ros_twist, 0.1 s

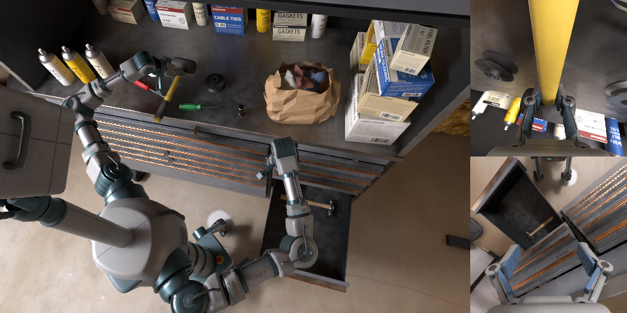R 519 -55 1110, 0 0 -100, 0 100 0, 96. L 479 549 1202, 57 11 -81, -47 86 -21, 22. Base. Camera 201 -315 2127, 21 38 -90, 78 -62 -8

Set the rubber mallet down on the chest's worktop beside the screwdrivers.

right_twist: {linear: {x: 0.000, y: 0.000, z: 0.000}, angular: {x: 0.00, y: 0.00, z: 0.00}}
right_gripper: {position: 0.096}
left_twist: {linear: {x: -0.004, y: 0.002, z: -0.113}, angular: {x: -0.03, y: 0.01, z: 0.02}}
left_gripper: {position: 0.000}
cmd_vel: {linear: {x: 0.000, y: 0.000}, angular: {z: 0.00}}
